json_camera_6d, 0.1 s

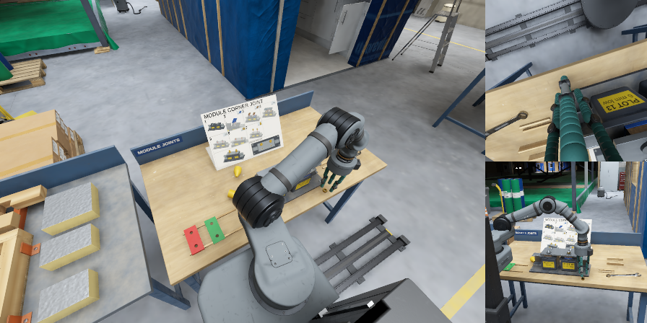R 404 113 942, 0 65 76, -60 61 -52, 36. Base. Camera 1637, 0 -66 -76
{"arm": {"position": [0.404, 0.113, 0.942], "rotation": [0.802, 0.451, -0.393, -0.598, 0.607, -0.523], "gripper": 0.036}, "base": [0.000, 0.000, 0.000]}

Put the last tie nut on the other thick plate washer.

{"arm": {"position": [0.404, 0.121, 0.952], "rotation": [0.832, 0.417, -0.366, -0.555, 0.638, -0.534], "gripper": 0.036}, "base": [0.000, 0.000, 0.000]}
